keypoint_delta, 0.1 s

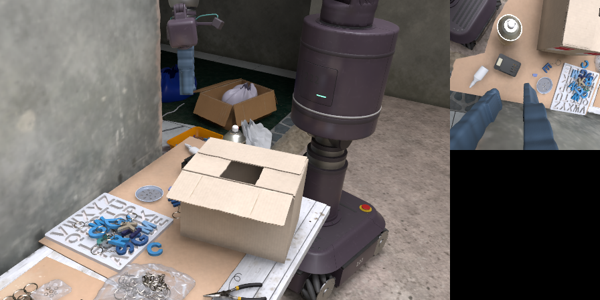R -84 424 1117, 6 97 -25, -3 -25 -97, 43. Camera 689, 2 48 88, 100 -5 0

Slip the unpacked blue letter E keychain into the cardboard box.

R498545471508498487491493490
